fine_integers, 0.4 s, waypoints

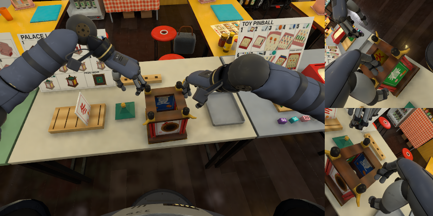R 435 -102 278, 0 0 -100, 84 54 0, 37, tips 15 20 124, 24 73 125, 6 73 125, -10 40 66, -22 39 60. L 485 112 271, 1 0 -100, 21 98 1, 37, tips 15 -21 124, 24 -73 125, 6 -73 125, -10 -41 66, -21 -39 60. Base. Head 0 56. Camera 121 0 693, 56 0 -83, 0 -100 0
43515,-10205,27812,15084,27548,71,3748,1509,2044,12413,2352,7260,12513,646,7325,12536,-980,3983,6561,-2153,3892,5997,48469,11162,27118,3329,31152,82,3709,1461,-2074,12413,2381,-7298,12544,622,-7270,12542,-974,-4072,6568,-2103,-3870,5984,0,0,0,-19,9784

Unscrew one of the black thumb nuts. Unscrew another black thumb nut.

43161,-8840,26516,17648,25979,-2,3722,1524,2046,12433,2350,7265,12511,645,7341,12541,-986,3994,6618,-2132,3893,6012,41358,3979,26421,6548,30702,34,3729,1479,-2110,12417,2377,-7261,12540,619,-7247,12550,-977,-4078,6568,-2077,-3863,5988,2,0,-2,-23,9783
